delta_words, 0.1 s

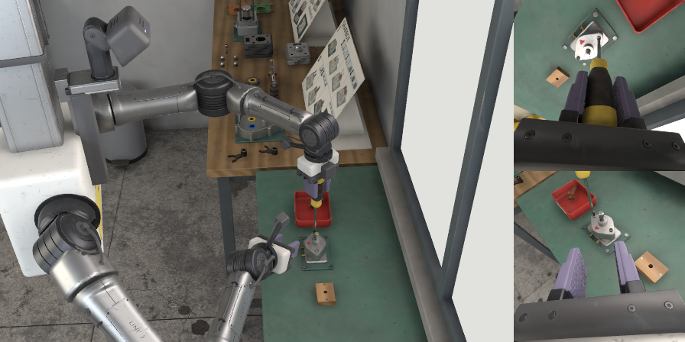R 28 1123 1120, 49 43 76, 84 -1 -54, 36. L 113 1077 1279, -1 100 -1, 78 2 62, 29. Base. Camera 1280, -2 62 78, 100 4 0

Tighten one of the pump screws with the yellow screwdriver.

R right 0 L left 1 ccw 1 close 29
